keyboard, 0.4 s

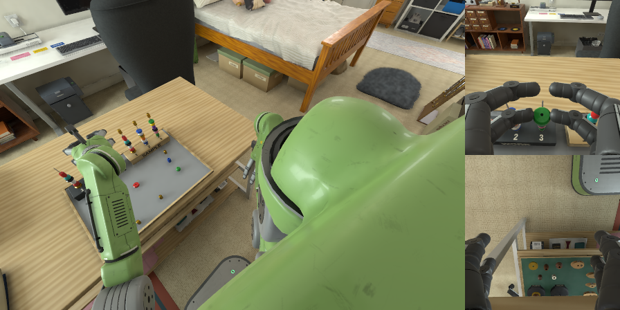R 115 674 428, 0 100 0, -68 0 -73, 126, tips 18 -74 147, 18 74 147, -18 74 147, -18 -74 147. L -472 473 394, -67 41 62, 68 0 73, 9, tips 18 14 129, 18 -11 129, -18 -18 131, -18 17 130. Base. Camera 669, 0 81 59, 100 0 0

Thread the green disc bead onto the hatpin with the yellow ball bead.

L> a1 w2 x1
